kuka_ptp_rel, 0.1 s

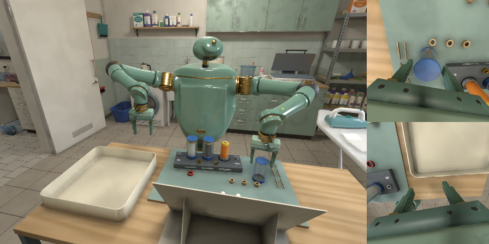R joints 129 56 -126 121 126 -88 75, 409 -265 1048, 3 -1 -100, 16 -99 1, 70. L joints 109 61 -116 111 116 -88 65, 437 312 970, 0 0 -100, -18 -98 0, 73. Torso joints 354. Base. Camera 1211 115 1479, -90 -19 -40, -21 98 0

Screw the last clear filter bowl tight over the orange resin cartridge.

L: PTP_REL {A1 0.02, A2 -0.09, A3 0.02, A4 -0.13, A5 0.14, A6 -0.08, A7 -0.06}
L: GRIP(52.1)
